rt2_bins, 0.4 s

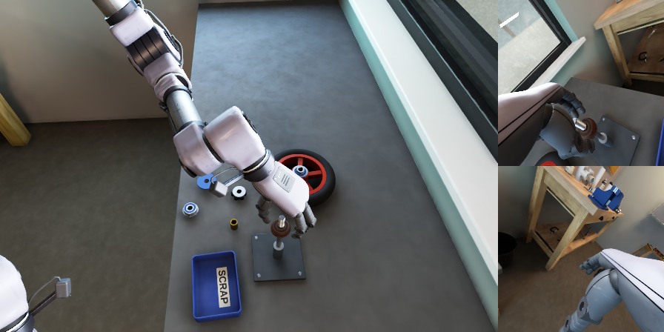R 619 68 81, 0 0 -100, 100 0 0, 96, tips 15 -12 123, 26 105 124, 5 106 125, -16 106 122, -40 102 103. L 502 511 155, 0 0 -100, -71 -71 0, 47, tips 15 -16 125, 23 -78 126, 5 -78 125, -11 -40 65, -27 -38 59. Base. Camera 789 349 735, -60 20 -77, 34 94 -1

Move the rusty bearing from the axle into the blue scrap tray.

0 128 128 128 128 128 128 0 128 128 128 128 128 128 128 128 128 128 128 128 128 128 128 128 128 123 133 125 128 131 128 128 128 128 128 128 128 128 128 128 128 128 128 128 128 128 128 128
